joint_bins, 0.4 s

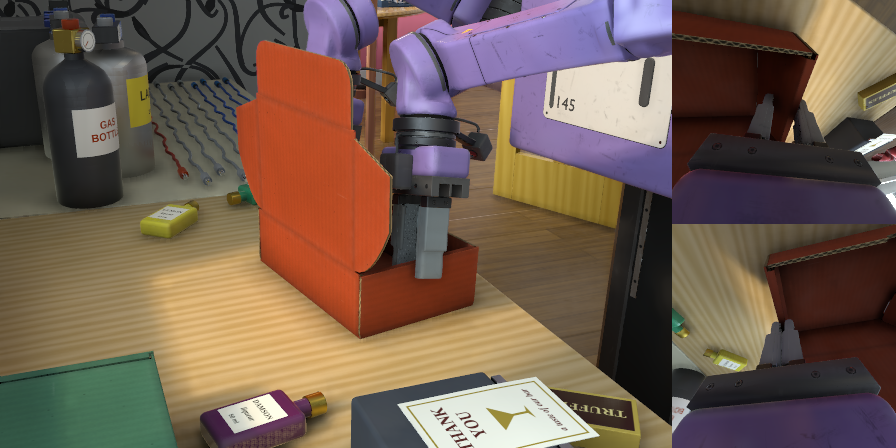R joints 125 44 57 118 -57 -82 91, 463 -152 814, 18 0 -98, 0 100 0, 5. L joints 111 22 69 107 -56 -102 113, 461 65 792, 21 24 -95, -1 97 24, 31. Torso joints 571. Base. Camera 910 651 1119, -48 -80 -36, -86 51 0

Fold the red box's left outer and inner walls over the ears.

128 128 128 128 128 128 128 1 128 126 127 126 129 126 129 82 128 128 128 128
